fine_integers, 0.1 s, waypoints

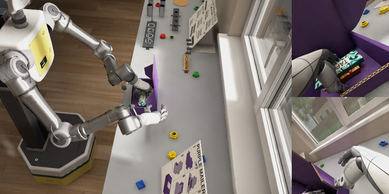R 749 -160 926, 8 92 -37, 100 -8 0, 47, tips 14 20 134, 24 84 136, 7 84 135, -11 85 132. L 666 0 799, 0 1 -100, -100 -3 0, 66, tips 12 -9 134, 25 -92 136, 6 -92 135, -11 -93 131. Base. Camera 768 -1112 2056, -5 67 -74, 99 10 2
74877,-15977,92580,-15572,-14380,-10552,4738,1360,2012,13377,2446,8358,13554,690,8383,13541,-1144,8463,13156,66557,10,79850,-22498,21831,12,6623,1179,-936,13436,2492,-9187,13571,625,-9173,13519,-1129,-9326,13120,0,0,0

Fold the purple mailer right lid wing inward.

73213,-12970,92355,-15110,-14696,-10241,5057,1330,1738,13399,2449,8307,13552,695,8396,13540,-1147,8489,13153,66417,57,79154,-22537,21871,75,5133,1179,-1436,13436,2495,-8812,13578,635,-8994,13533,-1132,-9311,13119,-43,-2,-1
